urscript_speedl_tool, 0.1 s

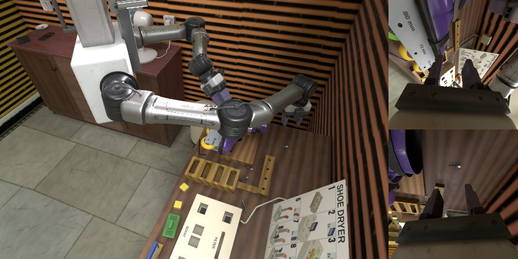R 384 707 724, 0 100 0, 100 0 1, 46. L 103 636 786, 56 71 -43, 56 -71 -44, 40. Base. Camera 878, -2 72 70, 100 3 0

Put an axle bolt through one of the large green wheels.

speedl(in_tool([0.005, -0.014, 0.109, 0.01, 0.00, 1.83]), a=5) # right
rq_move(178) # right
speedl(in_tool([0.000, 0.000, 0.000, 0.00, 0.00, 0.00]), a=5) # left
rq_move(147) # left
set_base([0.000, 0.000, 0.00])
